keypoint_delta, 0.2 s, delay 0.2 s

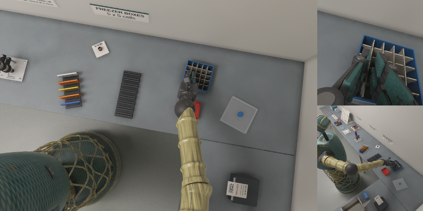R 161 1041 277, 20 62 76, 97 0 -26, 12. Camera 1907, 1 99 13, 100 -1 0

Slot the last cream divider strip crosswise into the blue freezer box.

R501476500497500502506500499
